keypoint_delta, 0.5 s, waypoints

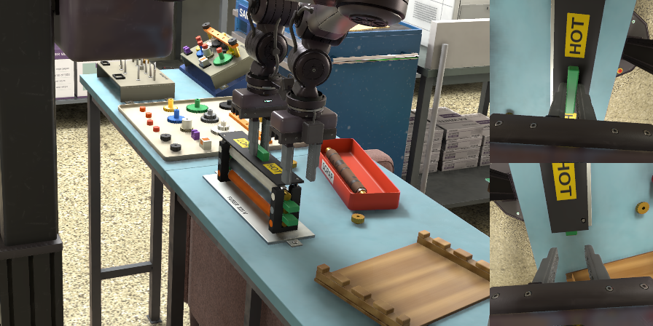R 133 568 1362, 0 100 0, 91 0 41, 39. L 63 579 1517, 0 100 0, -91 0 -41, 13. Base. Camera 706, 2 37 93, 100 -6 0

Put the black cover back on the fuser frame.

R500500500 L500511500480501492518501509 B500500500
